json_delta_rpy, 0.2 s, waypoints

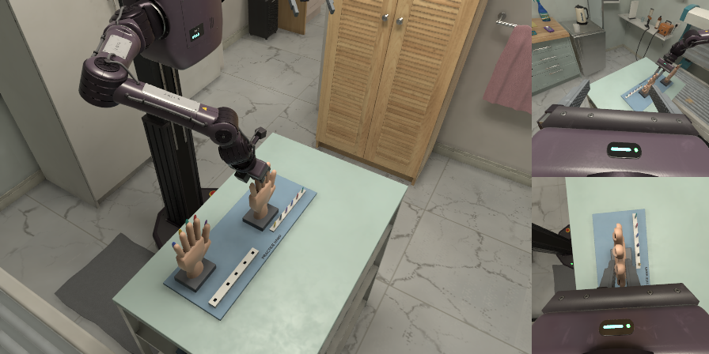R 491 -248 209, 2 47 -88, 100 -3 0, 16. L 417 217 518, 64 -64 -41, -69 -72 5, 110. Base. Camera 968 -987 1107, -36 60 -71, 86 52 0

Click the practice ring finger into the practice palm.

{"right": {"position": {"x": -1.5, "y": -0.6, "z": -4.3}, "rotation": {"roll": -0.3, "pitch": 0.3, "yaw": -0.6}, "grip": 0.00}, "left": {"position": {"x": -0.4, "y": 0.0, "z": 0.2}, "rotation": {"roll": 0.0, "pitch": -0.1, "yaw": 0.0}}, "base": {"forward": -0.2, "left": -0.3, "turn_left": 0.0}}
